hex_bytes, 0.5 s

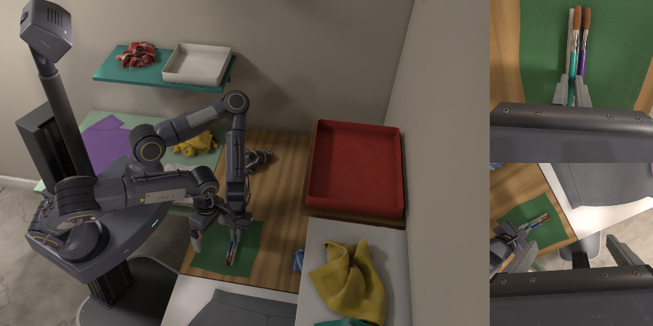R -126 1091 817, 0 100 0, -55 0 -83, 110. L -61 1374 1010, -3 99 -13, -98 0 21, 10. Base. Camera 2154, -1 70 72, 100 2 0

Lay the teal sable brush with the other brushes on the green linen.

8008008008008008000007FA803827800800800EE7800800800
